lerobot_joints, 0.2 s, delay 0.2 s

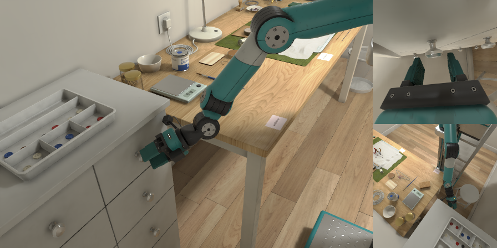R joints -36 92 62 -18 -38 55, 738 357 5, 57 71 -41, 0 -50 -87, 51. Torso joints 743. Camera 224 842 640, 49 -63 -60, -81 -58 -5
{"j1.pos": -36.3, "j2.pos": 92.4, "j3.pos": 61.8, "j4.pos": -17.7, "j5.pos": -38.1, "j6.pos": 54.5, "grip.pos": 54, "t1.pos": 742.6}

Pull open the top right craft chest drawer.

{"j1.pos": -35.8, "j2.pos": 95.8, "j3.pos": 53.3, "j4.pos": -17.0, "j5.pos": -33.1, "j6.pos": 56.0, "grip.pos": 54, "t1.pos": 742.6}
